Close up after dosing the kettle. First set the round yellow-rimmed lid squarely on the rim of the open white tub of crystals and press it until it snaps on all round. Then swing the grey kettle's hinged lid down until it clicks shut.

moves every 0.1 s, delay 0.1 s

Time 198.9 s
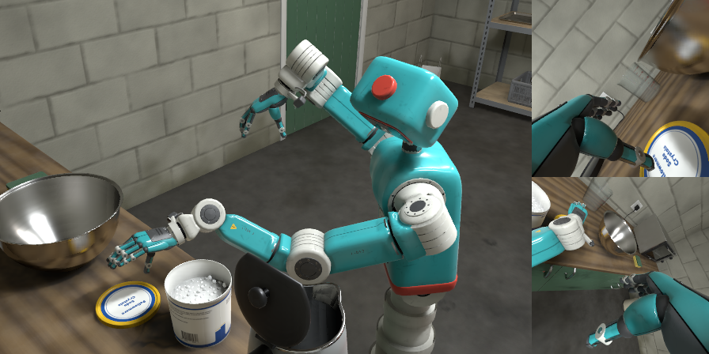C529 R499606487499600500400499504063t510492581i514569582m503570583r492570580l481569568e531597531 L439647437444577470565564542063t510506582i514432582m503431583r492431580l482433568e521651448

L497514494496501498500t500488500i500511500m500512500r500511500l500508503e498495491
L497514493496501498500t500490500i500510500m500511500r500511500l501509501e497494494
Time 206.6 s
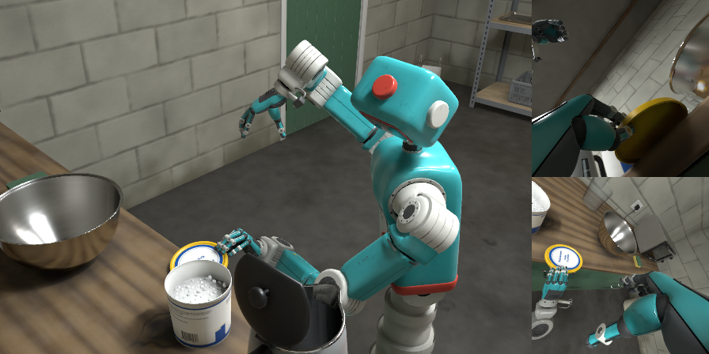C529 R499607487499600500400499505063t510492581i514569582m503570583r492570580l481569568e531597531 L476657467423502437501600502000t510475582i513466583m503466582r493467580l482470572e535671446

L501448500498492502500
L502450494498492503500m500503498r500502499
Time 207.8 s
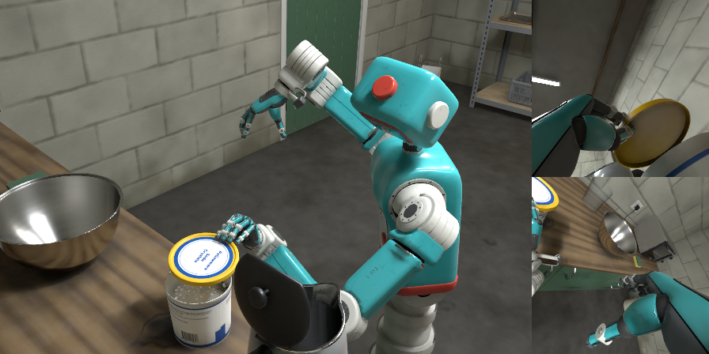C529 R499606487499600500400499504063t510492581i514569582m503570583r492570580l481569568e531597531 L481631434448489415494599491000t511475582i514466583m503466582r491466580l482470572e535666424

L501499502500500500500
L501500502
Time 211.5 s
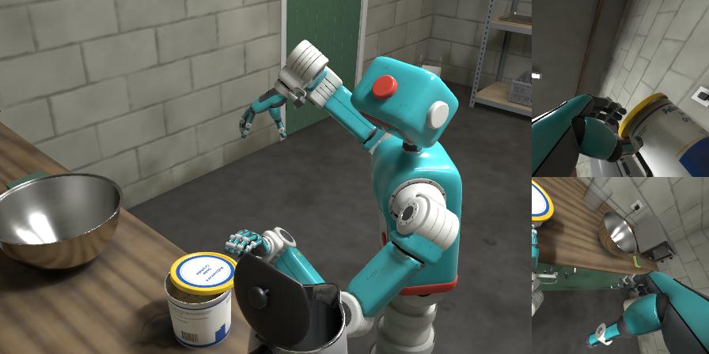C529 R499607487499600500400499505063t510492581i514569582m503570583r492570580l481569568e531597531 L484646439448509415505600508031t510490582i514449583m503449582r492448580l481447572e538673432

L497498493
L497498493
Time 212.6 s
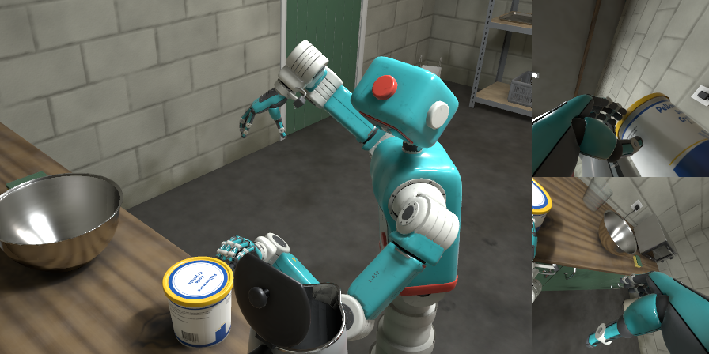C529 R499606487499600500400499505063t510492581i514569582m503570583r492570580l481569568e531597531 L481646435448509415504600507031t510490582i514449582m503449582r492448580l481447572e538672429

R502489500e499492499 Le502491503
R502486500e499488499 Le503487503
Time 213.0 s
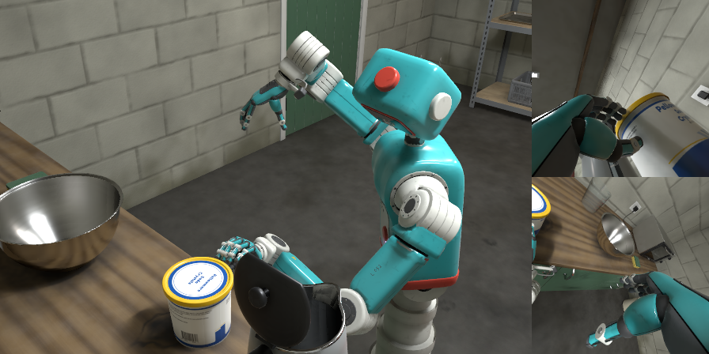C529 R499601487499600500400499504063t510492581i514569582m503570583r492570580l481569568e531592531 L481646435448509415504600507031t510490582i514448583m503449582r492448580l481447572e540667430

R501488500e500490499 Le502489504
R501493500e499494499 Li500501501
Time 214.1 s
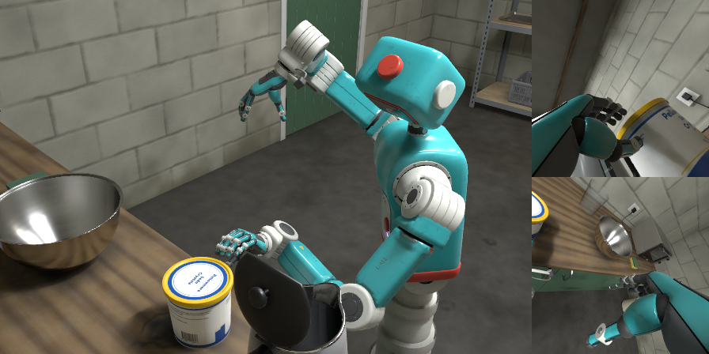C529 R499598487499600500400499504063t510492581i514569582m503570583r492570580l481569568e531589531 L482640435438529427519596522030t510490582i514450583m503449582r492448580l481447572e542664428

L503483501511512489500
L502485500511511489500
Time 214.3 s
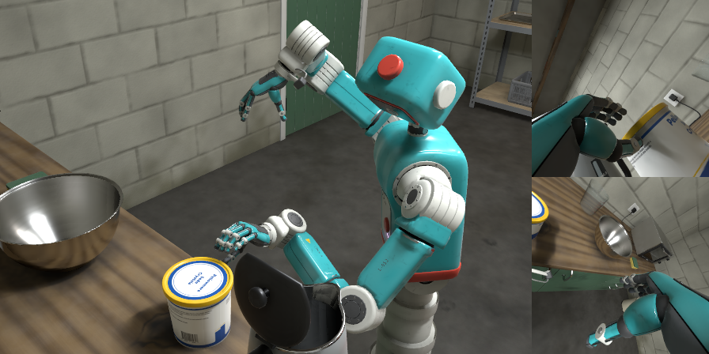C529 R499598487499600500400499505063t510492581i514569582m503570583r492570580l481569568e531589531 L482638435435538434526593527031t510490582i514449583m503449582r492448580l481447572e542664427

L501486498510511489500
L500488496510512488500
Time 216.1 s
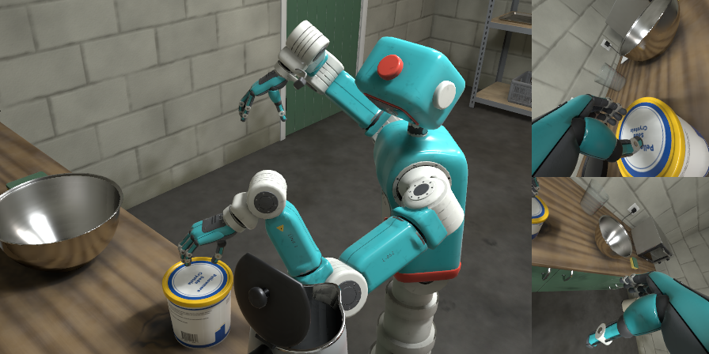C529 R499598487499600500400499505063t510492581i514569582m503570583r492570580l481569568e531589531 L473632421485599500599515500031t510490582i514449583m503449582r492448580l481447572e529640417

L497512495500507490500
L499512497499504495500
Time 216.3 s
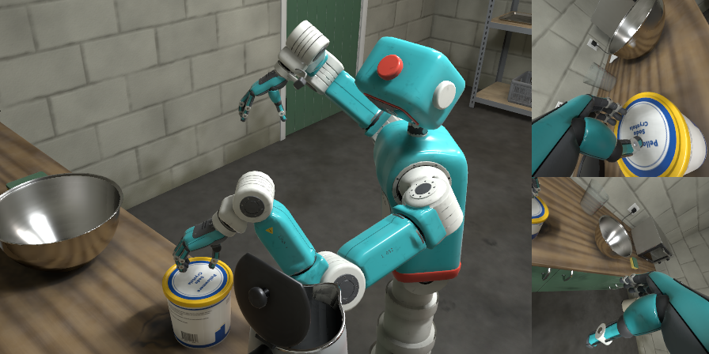C529 R499598487499600500400499505063t510492581i514569582m503570583r492570580l481569568e531589531 L473634420494600501600506493031t510490582i514449583m503449582r492448580l481447572e528638417

L501511500
L501509501500500500500
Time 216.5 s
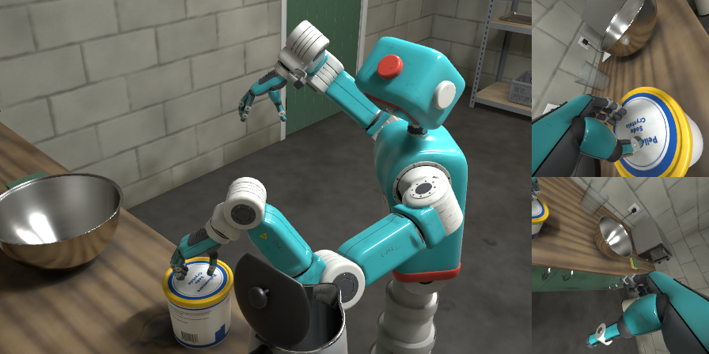C529 R499598487499600500400499505063t510492581i514569582m503570583r492570580l481569568e531589531 L472637419497600500600503491031t510490582i514449583m503449582r492448580l481447572e529639417

L501507501
L501510501
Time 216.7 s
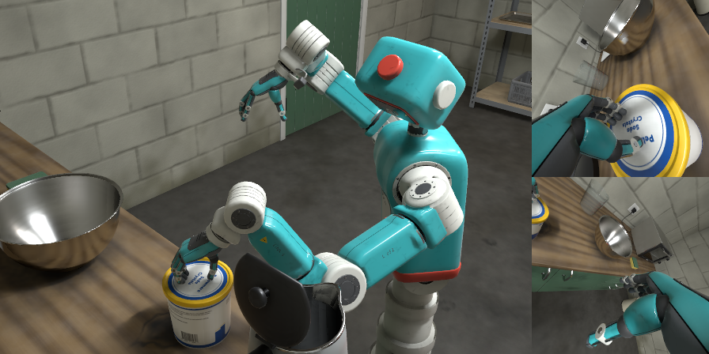C529 R500598487499600500400499505063t510492581i514569582m503570583r492570580l481569568e531589531 L472638419497600500600503491030t510489582i514449583m503449582r492448580l481447572e529640417

L500511501
L500511501
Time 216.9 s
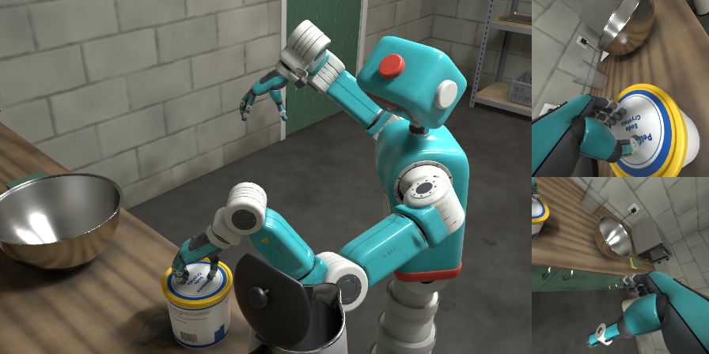C529 R500598487499600500400499505063t510492581i514569582m503570583r492570580l481569568e531589531 L473638419497600500600503491029t509487581i514448583m503449582r492448580l481447572e529640417

L499511500
L499511500t501504502
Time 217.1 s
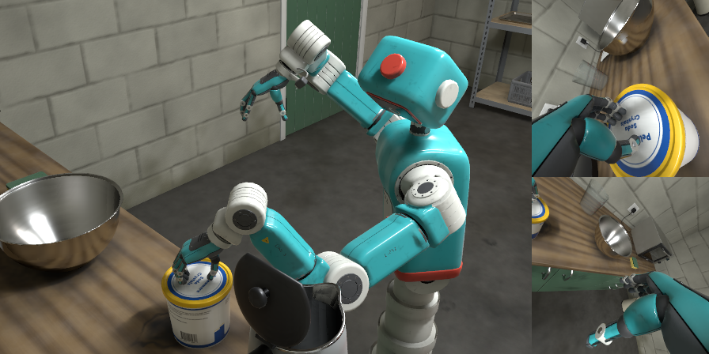C529 R500598487499600500400499504063t510492581i514569582m503570583r492570580l481569568e531589530 L473638420497600500600503491029t509487581i513448583m503449582r492448580l481447572e529640417

Lt502504502
R500499498 Lm499499501
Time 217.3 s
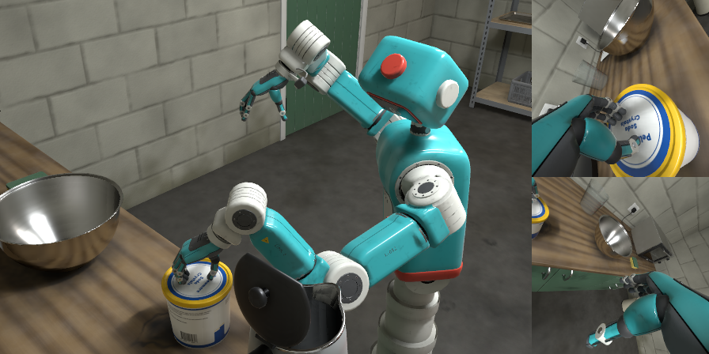C529 R499598488499600500400499505063t510492581i514569582m503570583r492570580l481569568e531589530 L473638420497600500600503491029t509488581i513449583m503449582r492448580l481447572e529639417

R501495498e501496500 L500507500t502504502e503504499
R501490499e501490500 L500501500t503505502e504497499
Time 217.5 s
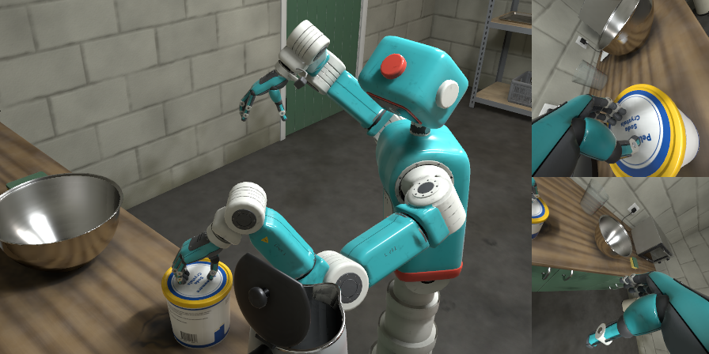C529 R499597487499600500400499505063t510492581i514569582m503570583r492570580l481569568e531589530 L473638420498600500600502491029t509488581i514449583m502449583r492448580l481447572e529639417

R501483499e502484500 L501492500t503505502m500499500e505489499
R503477500e502479499 L502482500e503482499
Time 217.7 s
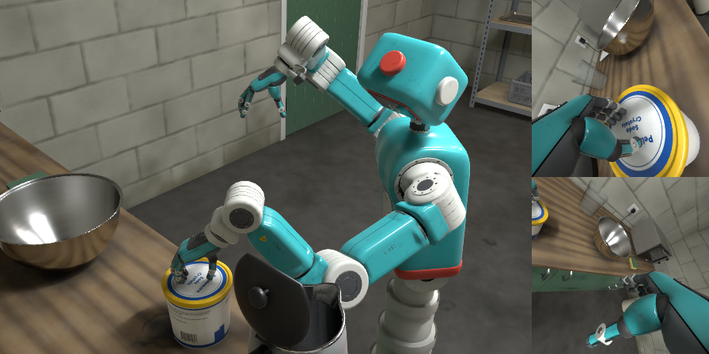C529 R498594487499600500400499505063t510492581i514569582m503570583r492570580l481569568e531585530 L472637419498600500600502491033t511492583i514449583m502449583r492448580l481447572e529637417

R505471501500500501500e503476498 L504472501t500499500e501475500
R505472502e502477498 L504471502t499497499e500473501
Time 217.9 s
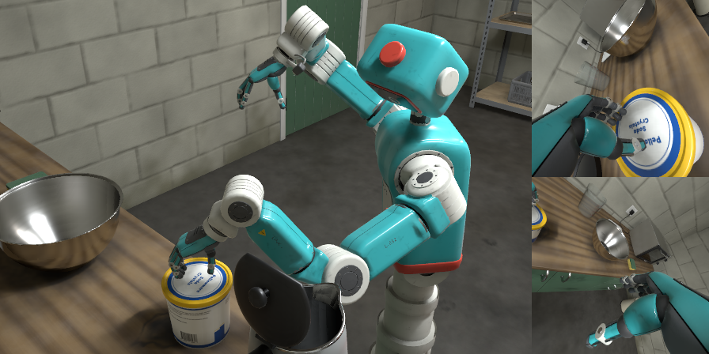C529 R499588487499600500400499504063t510492581i514569582m503570583r492570580l481569568e532580530 L472631419497600500600503491034t511492583i514449583m502449583r492448580l481447572e530632416

R503477502e501479499 L502476502e500475501
R501480502e500481499 L501479501e500477502
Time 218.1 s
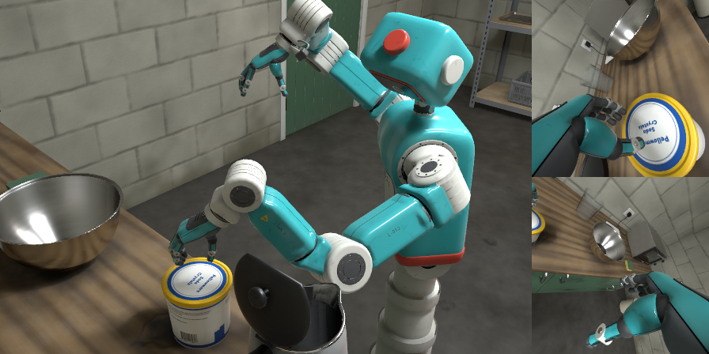C529 R500583487499600500400499504063t510492581i514569582m503570583r492570580l481569568e533575530 L472626419497600500600503491031t511490582i514449583m502449583r492448580l481447572e530626416

R500480501e500481499 L501479501e500477502
R501479501e500480499 L502479501e500477501
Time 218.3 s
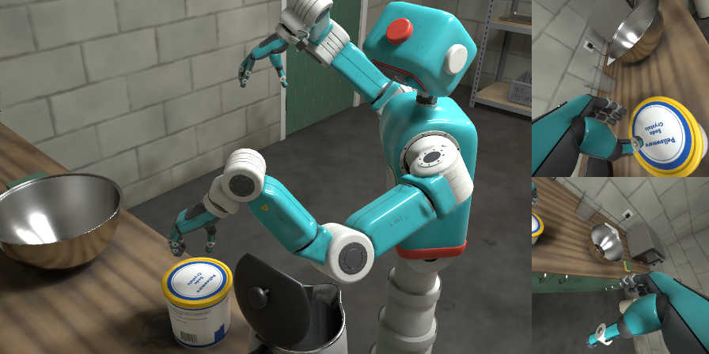C529 R499578487499600500400499504063t510492581i514569582m503570583r492570580l481569568e533571529 L472621419497600500600503491031t510490582i514449583m502449583r492448580l481447572e530622417

R502479501e501480499 L502479501e501477501
R502479502e501480499 L502478501e500476501
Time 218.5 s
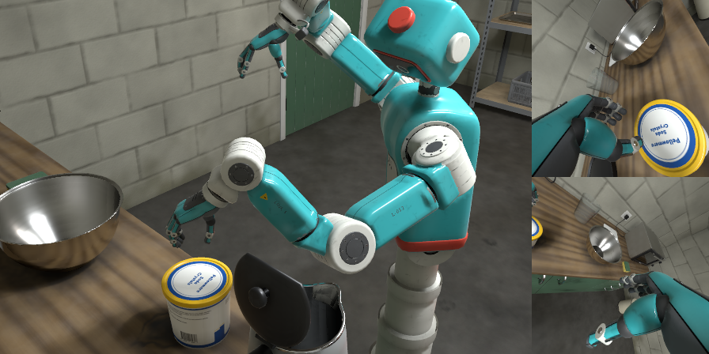C529 R499574487499600500400499504063t510492581i514569582m503570583r492570580l481569568e533566529 L472617419497600500600503491031t510490582i514449583m502449583r492448580l481447572e531617416

R501480502e500481499 L501479502e500477502
R501479502e500481499 L501479502e500477502
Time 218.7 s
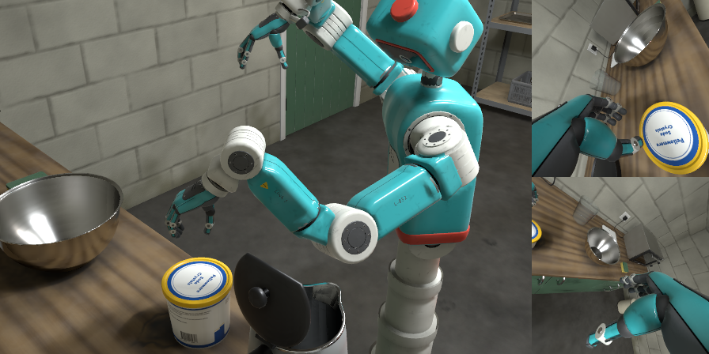C529 R499569487499600500400499505063t510492581i514569582m503570583r492570580l481569568e534562529 L472613419497600500600503491031t510490582i514449583m502449583r492448580l481447572e531612417

R501480501e500480499 L501480501e500477502
R501481501e500480499 L502480501e500478501
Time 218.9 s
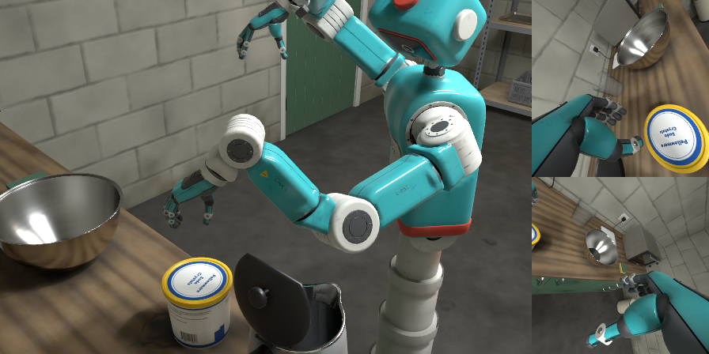C529 R499565487499600500400499505063t510492581i514569582m503570583r492570580l481569568e534557529 L472608419497600500600503491031t510490582i514449583m502449583r492448580l481447572e531608417

R501484501e499483500 L502483501e501480501
R502489502e498488501 L502489501e501486501
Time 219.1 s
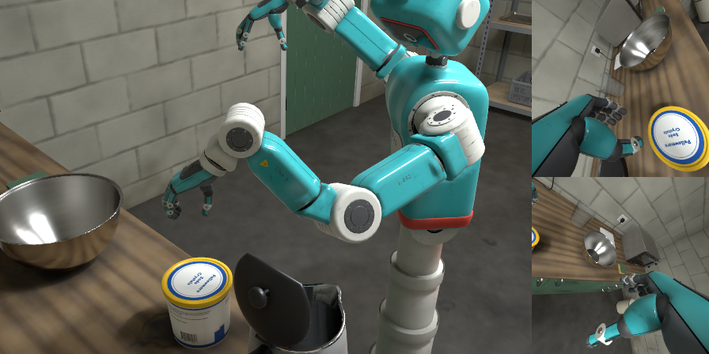C529 R499561487499600501400499505063t510492581i514569582m503570583r492570580l481569568e534553529 L472605419497600500600503491031t510490582i514449583m502449583r492448580l481447572e532604417

R502496502
hold
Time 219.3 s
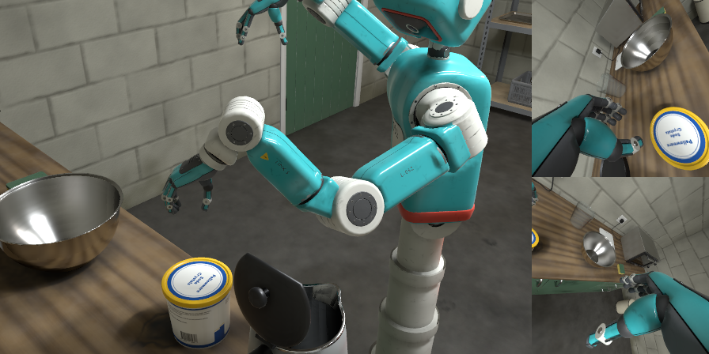C529 R499560487499600500400499505063t510492581i514569582m503570583r492570580l481569568e534552530 L472604419497600500600503491031t510490582i514449583m502449583r492448580l481447572e532602417

R501500501
hold
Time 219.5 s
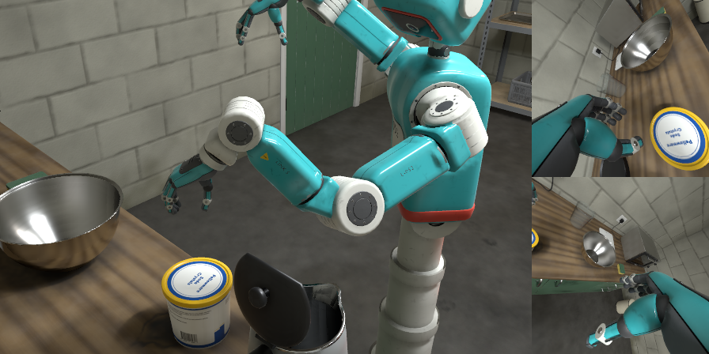C529 R499561487499600500400499505063t510492581i514569582m503570583r492570580l481569568e534552530 L472604419497600500600503491031t510490582i514449583m502449583r492448580l481447572e532602417

hold
L508480489500500503500t500495500i500505500m500505500r500505500l500504500
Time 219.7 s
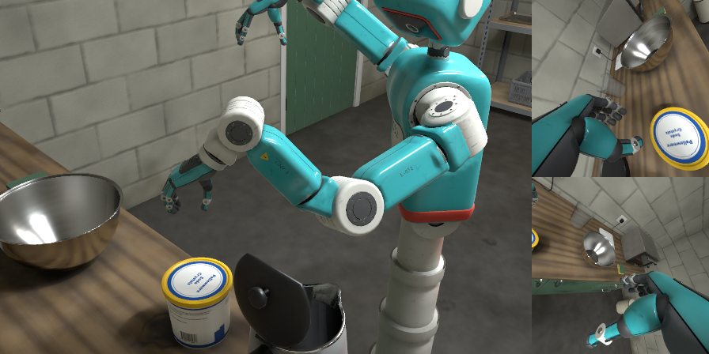C529 R499561487499600500400499505063t510492581i514569582m503570583r492570580l481569568e534552530 L472603419497600500600503491031t510489582i514449583m502449583r492449580l481447572e532602417

L513462476500499506500
L517455468500498508500t500495500i500505500m500505500r500505500l500504500
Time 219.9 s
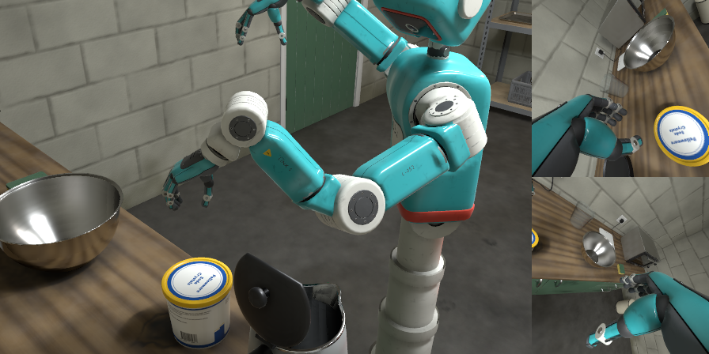C529 R499561487499600500400499505063t510492581i514569582m503570583r492570580l481569568e534552530 L474596414493600500599507492024t510486582i514453583m502452583r492452580l481450572e532599414

L518458465500499507500t500495500i500505500m500505500r500505500l500504500
L520466461501499507500t499495500i500505500m500505500r500505500l500505500
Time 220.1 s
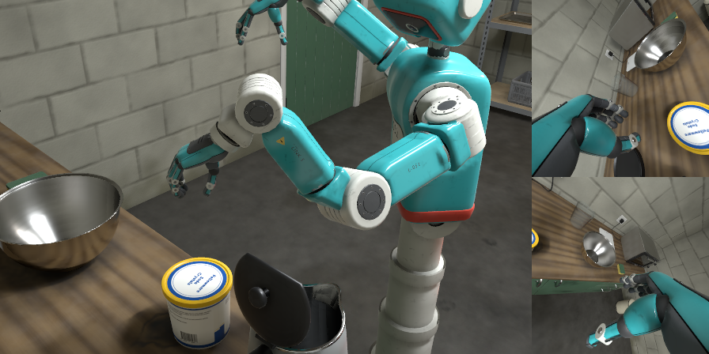C529 R499561487499600500400499505063t510492581i514569582m503570583r492570580l481569568e534552530 L477587406487599500599513493019t510484582i514455583m502455583r492455580l481452572e534594410

L523474457501499506500t499495500i500505500m500505500r500505500l500505500
L525484454500499505500t500495500i500505500m500505500r500505500l501506500
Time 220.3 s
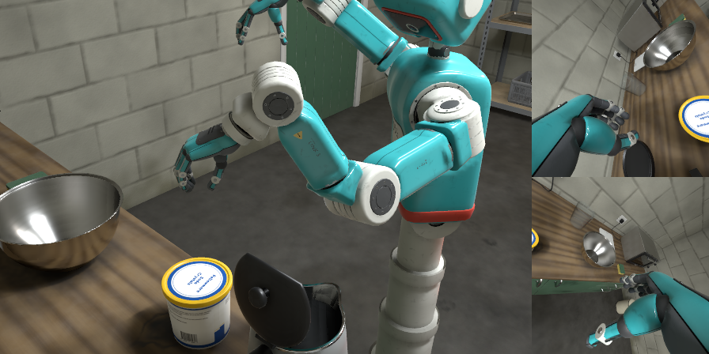C529 R499561487499600500400499505063t510492581i514569582m503570583r492570580l481569568e534552530 L482582397483599501598517494013t510481582i514458583m502458583r492458580l481456572e536590406

L526493452500499505500t500495500i500505500m500505500r500505500l501506500
L526499451500499504500t500495500i500505500m500505500r500505500l500506500
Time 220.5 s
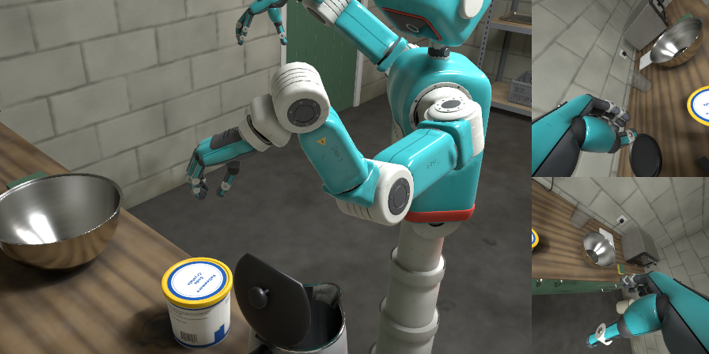C529 R499561487499600500400499505063t510492581i514569582m503570583r492570580l481569568e534552530 L487580386479598502598521494007t510478582i514461583m502461583r492461580l482460572e540588402

L527501451499499504500t500495500i500506500m500505500r500505500l500506500
L527501451499499503500t500494500i500505500m500505500r500505500l500505500
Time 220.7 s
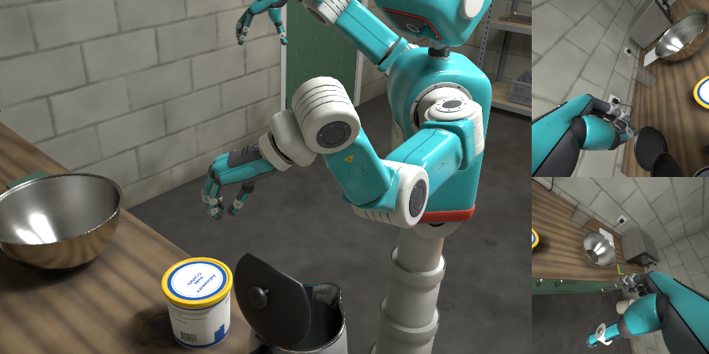C529 R499561487499600500400499505063t510492581i514569582m503570583r492570580l481569568e534552530 L492580375477597501597523495001t510475582i514464583m502464583r492464580l482463573e545586399

L525501455500499503500t501492498i500504498m500502499
L516501473t503477488i499513494m501507497
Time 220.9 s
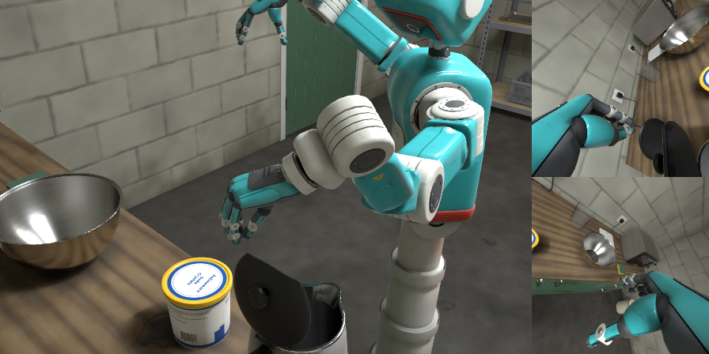C529 R499561487499600500400499505063t510492581i514569582m503570583r492570580l481569568e534552530 L498581363474597502596526496000t510471582i514466583m503467582r492467580l482466572e548580397

L507501492t504473483i498516492m501508496
L502500502499500500500t503484492i499511496m500505498
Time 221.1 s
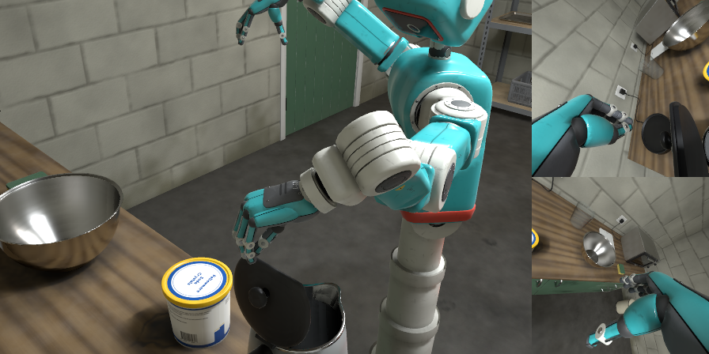C529 R499561487499600500400499504063t510492581i514569582m503570583r492570580l481569568e534552530 L498581362474597501596526496000t509467580i514467583m503467583r492468580l482466572e549577397

Lt502498499i500504498m499502499
Lt501500499i500501499m499501499
